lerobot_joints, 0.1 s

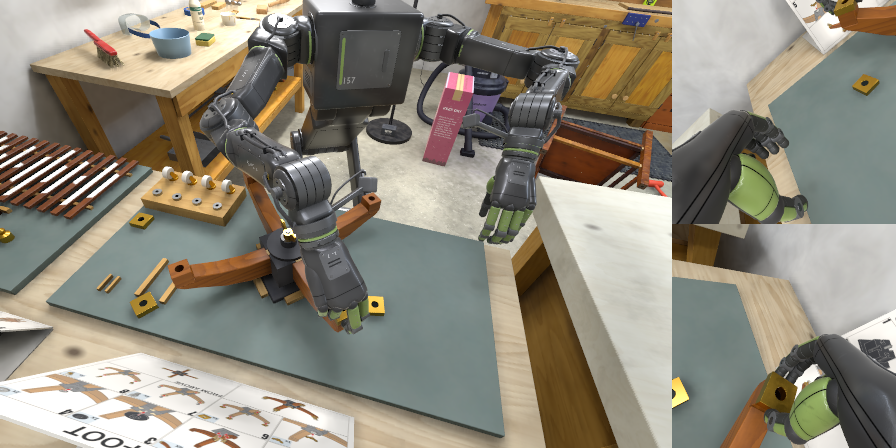R joints 73 31 -56 60 61 -67 9, 682 -229 915, -2 4 -100, 97 24 -1, 35, tips 15 21 124, 23 71 125, 6 71 125, -10 43 56, -22 42 51. L joints 91 37 -89 90 74 -58 27, 584 105 943, 1 1 -100, -86 51 0, 59, tips 15 -10 124, 21 -83 125, 4 -84 125, -12 -84 122, -27 -83 111. Torso joints 369. Base. Camera 922 -345 1385, -65 24 -72, 28 96 7
{"right_j1.pos": 72.7, "right_j2.pos": 30.7, "right_j3.pos": -55.7, "right_j4.pos": 60.2, "right_j5.pos": 60.9, "right_j6.pos": -66.8, "right_j7.pos": 9.1, "right_grip.pos": 36, "right_thumb_x.pos": 15.3, "right_thumb_y.pos": 20.9, "right_thumb_z.pos": 124.0, "right_index_x.pos": 23.3, "right_index_y.pos": 70.8, "right_index_z.pos": 125.3, "right_middle_x.pos": 5.8, "right_middle_y.pos": 70.8, "right_middle_z.pos": 125.1, "right_ring_x.pos": -10.4, "right_ring_y.pos": 43.2, "right_ring_z.pos": 55.7, "right_little_x.pos": -21.9, "right_little_y.pos": 41.7, "right_little_z.pos": 50.8, "left_j1.pos": 90.9, "left_j2.pos": 36.7, "left_j3.pos": -89.0, "left_j4.pos": 89.9, "left_j5.pos": 74.4, "left_j6.pos": -57.6, "left_j7.pos": 26.7, "left_grip.pos": 61, "left_thumb_x.pos": 14.9, "left_thumb_y.pos": -9.7, "left_thumb_z.pos": 124.1, "left_index_x.pos": 20.8, "left_index_y.pos": -83.2, "left_index_z.pos": 125.2, "left_middle_x.pos": 3.7, "left_middle_y.pos": -83.8, "left_middle_z.pos": 125.5, "left_ring_x.pos": -12.0, "left_ring_y.pos": -84.2, "left_ring_z.pos": 121.8, "left_little_x.pos": -26.7, "left_little_y.pos": -82.8, "left_little_z.pos": 110.9, "t1.pos": 368.7, "forward.pos": 0.0, "left.pos": 0.0, "turn_left.pos": 0.0}

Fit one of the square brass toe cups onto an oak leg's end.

{"right_j1.pos": 72.7, "right_j2.pos": 31.0, "right_j3.pos": -57.5, "right_j4.pos": 59.9, "right_j5.pos": 61.9, "right_j6.pos": -65.3, "right_j7.pos": 9.3, "right_grip.pos": 21, "right_thumb_x.pos": 16.1, "right_thumb_y.pos": 38.2, "right_thumb_z.pos": 120.3, "right_index_x.pos": 22.7, "right_index_y.pos": 62.4, "right_index_z.pos": 123.8, "right_middle_x.pos": 6.2, "right_middle_y.pos": 63.0, "right_middle_z.pos": 122.3, "right_ring_x.pos": -10.2, "right_ring_y.pos": 42.7, "right_ring_z.pos": 55.8, "right_little_x.pos": -21.3, "right_little_y.pos": 41.2, "right_little_z.pos": 51.6, "left_j1.pos": 90.8, "left_j2.pos": 36.7, "left_j3.pos": -89.0, "left_j4.pos": 89.8, "left_j5.pos": 74.3, "left_j6.pos": -57.5, "left_j7.pos": 26.6, "left_grip.pos": 61, "left_thumb_x.pos": 15.0, "left_thumb_y.pos": -9.4, "left_thumb_z.pos": 124.3, "left_index_x.pos": 20.8, "left_index_y.pos": -83.7, "left_index_z.pos": 125.2, "left_middle_x.pos": 3.6, "left_middle_y.pos": -84.0, "left_middle_z.pos": 125.5, "left_ring_x.pos": -12.0, "left_ring_y.pos": -84.4, "left_ring_z.pos": 121.8, "left_little_x.pos": -27.6, "left_little_y.pos": -86.5, "left_little_z.pos": 108.9, "t1.pos": 369.4, "forward.pos": 0.1, "left.pos": -0.3, "turn_left.pos": 0.0}
